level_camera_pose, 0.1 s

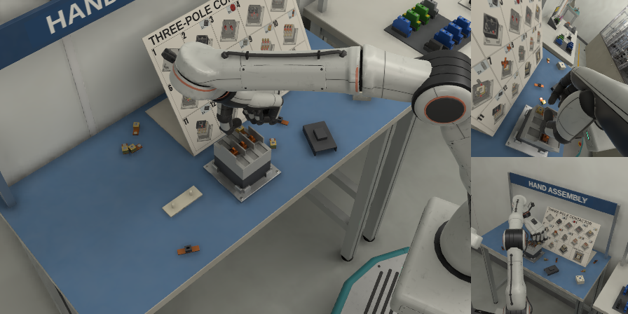R 16 993 870, -2 100 1, 77 1 64, 4, tips 25 48 154, 25 85 157, 9 63 98, -14 57 87, -31 57 78. Base. Camera 1115, 0 79 62, 100 0 0
R504748467498600501577501564004t500500500i500500500m500500500r500500500l500500500 B500500500

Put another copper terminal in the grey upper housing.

R504748467499600500577500564004t499500500m500498507r499500502l502498504
